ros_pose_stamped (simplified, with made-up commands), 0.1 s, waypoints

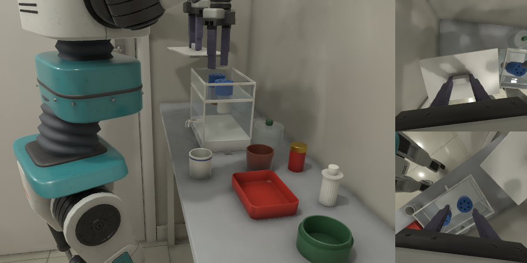R 475 30 244, 0 -1 -100, 94 35 -1, 72. L 554 259 271, 0 0 -100, -23 -97 0, 49. Base. Camera -216 -767 420, 57 74 -37, 80 -60 2
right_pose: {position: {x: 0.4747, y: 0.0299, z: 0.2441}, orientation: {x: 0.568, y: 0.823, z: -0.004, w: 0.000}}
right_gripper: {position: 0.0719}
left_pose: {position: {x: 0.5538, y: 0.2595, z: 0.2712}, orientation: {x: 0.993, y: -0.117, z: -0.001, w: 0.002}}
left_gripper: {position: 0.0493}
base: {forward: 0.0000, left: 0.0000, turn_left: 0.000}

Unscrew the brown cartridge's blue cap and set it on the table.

right_pose: {position: {x: 0.4798, y: 0.0389, z: 0.2364}, orientation: {x: 0.601, y: 0.799, z: 0.000, w: -0.001}}
right_gripper: {position: 0.0711}
left_pose: {position: {x: 0.5549, y: 0.2634, z: 0.2714}, orientation: {x: 0.993, y: -0.116, z: -0.001, w: 0.000}}
left_gripper: {position: 0.0393}
base: {forward: -0.0004, left: 0.0000, turn_left: 0.000}
